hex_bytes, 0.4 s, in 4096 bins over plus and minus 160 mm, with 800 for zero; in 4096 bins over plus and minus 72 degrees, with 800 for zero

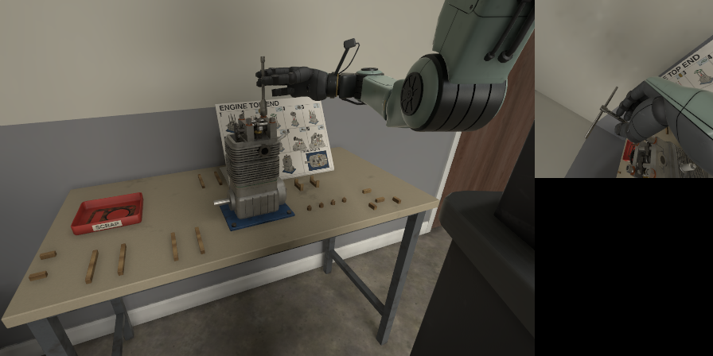R -7 86 746, -92 1 -40, -40 3 92, 15, tips 19 39 149, 31 73 150, 9 74 150, -13 51 69. Base. Camera 1218, -1 45 90, 100 1 0

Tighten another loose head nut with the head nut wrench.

8008008008008008009538087578037FF8B27FE8008B47FE8017F2849800800800
